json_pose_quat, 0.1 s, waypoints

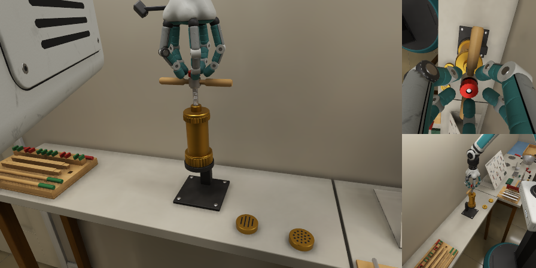R 477 -206 325, 0 0 -100, 33 -94 0, 40, tips 0 -28 147, 26 -9 146, 16 23 146, -16 23 147, -27 -9 147. Base. Camera -67 -163 433, 90 -9 -42, -12 -99 -5
{"arm": {"position": [0.477, -0.206, 0.325], "rotation": [0.001, 0.986, 0.168, 0.000], "gripper": 0.040, "thumb": [0.000, -0.028, 0.147], "index": [0.026, -0.009, 0.146], "middle": [0.016, 0.023, 0.146], "ring": [-0.016, 0.023, 0.147], "little": [-0.027, -0.009, 0.147]}, "base": [0.000, 0.000, 0.000]}

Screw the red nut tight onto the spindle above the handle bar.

{"arm": {"rotation": [0.000, 0.882, 0.472, 0.000], "gripper": 0.041, "index": [0.027, -0.009, 0.146], "middle": [0.017, 0.023, 0.147], "little": [-0.026, -0.009, 0.146]}}
